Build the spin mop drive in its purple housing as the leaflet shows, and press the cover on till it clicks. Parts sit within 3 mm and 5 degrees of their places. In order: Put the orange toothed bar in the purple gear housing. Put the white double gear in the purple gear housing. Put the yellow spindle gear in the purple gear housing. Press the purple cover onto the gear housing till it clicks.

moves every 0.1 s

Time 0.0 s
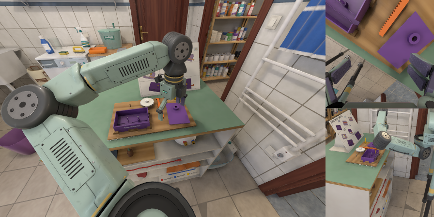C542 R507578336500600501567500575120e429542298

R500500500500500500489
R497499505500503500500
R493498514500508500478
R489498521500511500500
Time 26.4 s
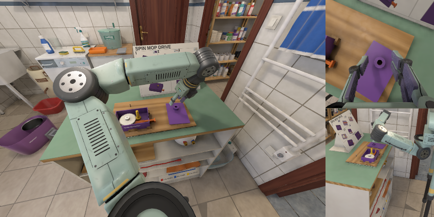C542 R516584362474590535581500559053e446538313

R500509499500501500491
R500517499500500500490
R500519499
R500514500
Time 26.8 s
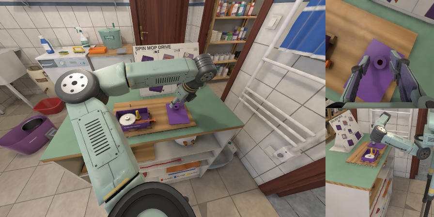C542 R516590361474590535581500559042e445540313

R500508500
R500503500
hold
R500500500500501500460
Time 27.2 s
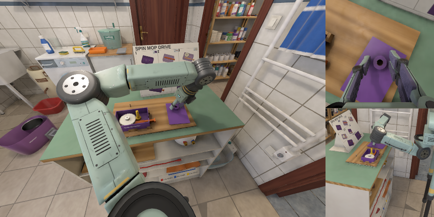C542 R516592361474590535581500559043e445541314

R500500500500500500460
R500500500500500500460
R500500500500500500464
hold
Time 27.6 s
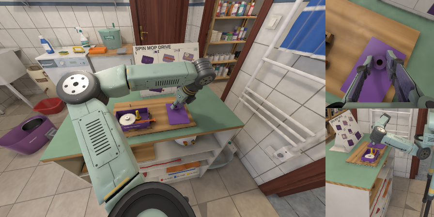C542 R516592361474590536581500559029e445541314

hold
hold
hold
hold
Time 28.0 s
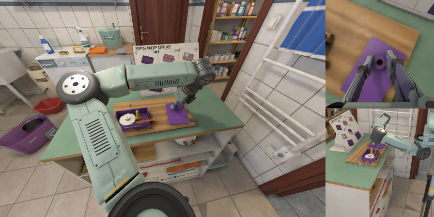C542 R516592362474590536581500559029e445541314

hold
R500487500500502500500
R499475499500506500500
R493469497500514500500
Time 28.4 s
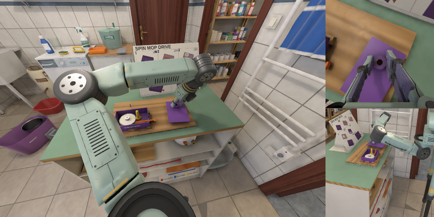C542 R516587361476590537583500556029e444539312

R486473494500521500500
R476477491500525500500
R468480487500525500500
R463484485500525500500e457529466
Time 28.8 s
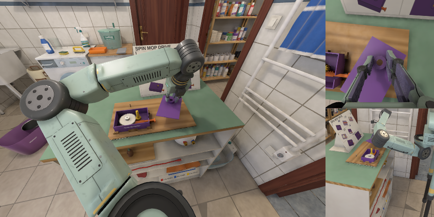C542 R507577358489590543597500526029e431543301

R462486484499525500500e461531465
R462488484499526501500e465522457
R462488484499526501500e469519455
R463488484500525501500
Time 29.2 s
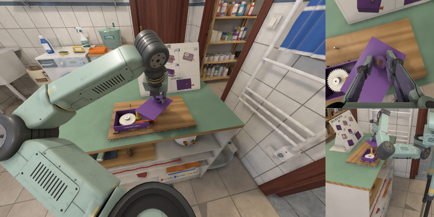C542 R491571351505590544599500489029e416553284

R462488484499525500500e479525464
R462489484499526500500e483518462
R464491484499526500500e487513464
R470499486500525501500e490514470
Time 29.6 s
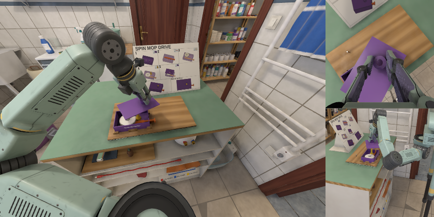C542 R476566344521590539589500454029e409562269

R477508490500525501500e493520482
R485517494500524501500e495516485
R492521497499520500500e497514491
R497514498499512500500e499508497
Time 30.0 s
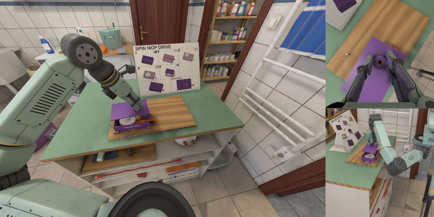C542 R469572341532590530569500427029e406569262

R499505499
hold
hold
R500502500501500501500
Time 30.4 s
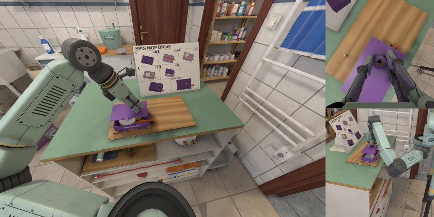C542 R469573340533590528566500425029e406570262

R500505500
R500507500
R500509501
R500511500
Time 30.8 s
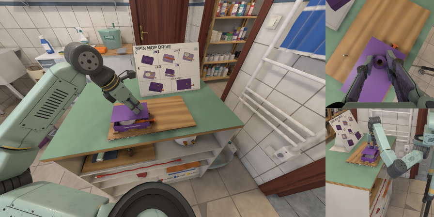C542 R469576340532590529566501425029e406572261

R501512500
R500511500
R500511500
R500509500
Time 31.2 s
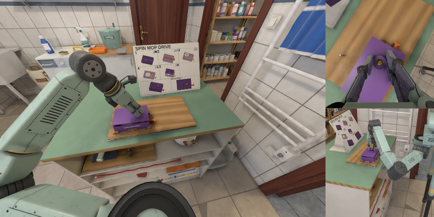C542 R469581340532590529566501425029e406575260

R500507500
hold
hold
R500504500
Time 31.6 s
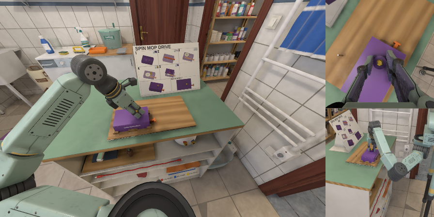C542 R469583340533590529566501425029e406576260

R500507500
R500509500
R500511500
R500514500
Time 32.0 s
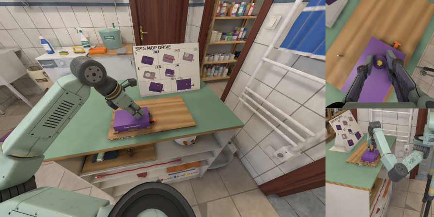C542 R469583341533589530565501424028e405577260

R500516500
hold
hold
R500509500498499501514
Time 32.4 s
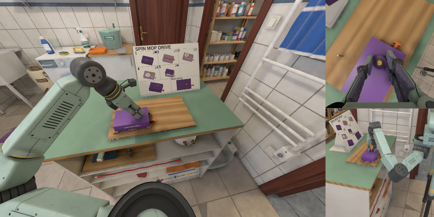C542 R468583341534589531565501424028e405578259

R500504500498499501513
R500502500
hold
hold
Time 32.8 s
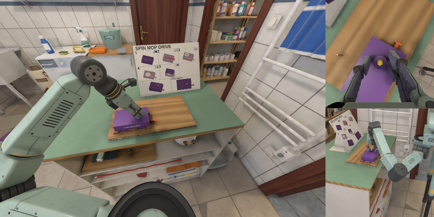C542 R469583340533590529566501425040e406577259

R500499500500500501510
R500487500
R500474500500500500521
R498465498500500500500
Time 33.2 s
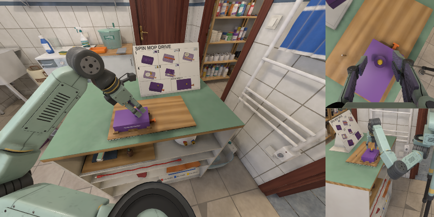C542 R468576340532590529566501425061e406573260

R496464497500500500520
R494464494e502475497
R492464492500500500520e503467488
R491465491e503469486
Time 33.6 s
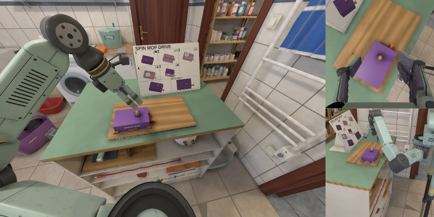C542 R466561338532590529566501425087e407562259

R492470493e503479492
R494482496e502490498
Re501496499
R500500500
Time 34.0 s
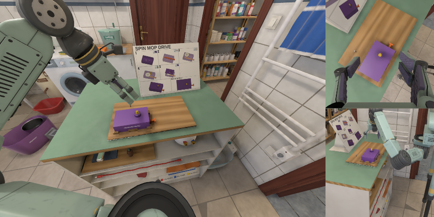C542 R464555336532590529566501425088e408556257

hold
hold
hold
hold
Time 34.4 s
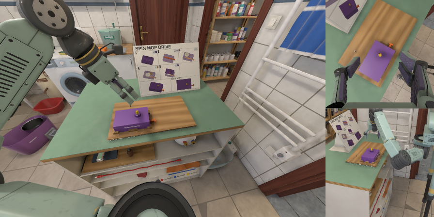C542 R464555336532590529566501425088e408555257

hold
hold
hold
